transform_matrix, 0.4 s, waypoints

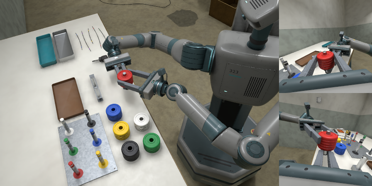R 252 -513 71, 74 62 -26, 64 -77 0, 15. L 253 -512 128, -19 -97 -12, -98 20 0, 69. Camera 895 -133 875, -58 -29 -76, -35 93 -9
right matrix: 0.198 0.642 0.740 0.252 0.166 -0.766 0.621 -0.513 0.966 0.000 -0.258 0.071; gripper: 0.015
left matrix: -0.024 -0.981 -0.194 0.253 -0.117 0.195 -0.974 -0.512 0.993 -0.001 -0.119 0.128; gripper: 0.069

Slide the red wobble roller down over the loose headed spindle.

right matrix: 0.199 0.641 0.741 0.252 0.165 -0.767 0.620 -0.516 0.966 -0.001 -0.259 0.025; gripper: 0.000
left matrix: -0.024 -0.981 -0.195 0.252 -0.117 0.196 -0.974 -0.513 0.993 0.000 -0.119 0.083; gripper: 0.059
